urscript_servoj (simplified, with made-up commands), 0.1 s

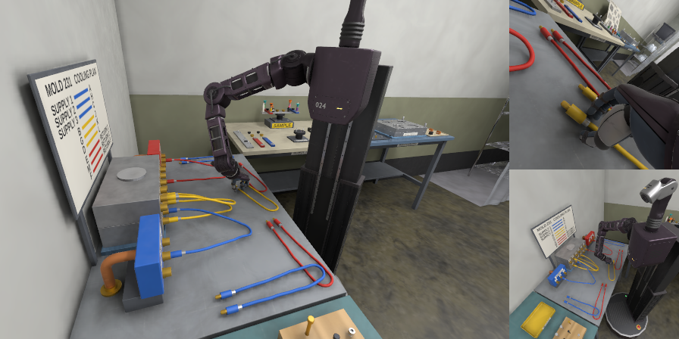R joints 48 62 -116 95 -90 62 45, 157 -325 14, -9 -9 -99, -98 21 7, 26, tips 13 20 104, 20 59 105, 5 59 105, -8 34 55, -18 33 50. Torso joints 840. Base. Camera 909 234 572, -76 -49 -44, -57 82 7
servoj([0.8432, 1.0743, -2.0218, 1.6515, -1.5657, 1.0895, 0.7889])
rq_move(173)
set_thumb([0.013, 0.020, 0.104])
set_index([0.020, 0.059, 0.105])
set_middle([0.005, 0.059, 0.105])
set_ring([-0.008, 0.034, 0.055])
set_little([-0.018, 0.033, 0.050])
set_torso([0.840])
set_base([0.000, 0.000, 0.0000])

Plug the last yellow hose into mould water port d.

servoj([0.8401, 1.0698, -2.0213, 1.6458, -1.5658, 1.0862, 0.7879])
set_middle([0.006, 0.059, 0.105])
set_base([0.000, 0.000, 0.0002])
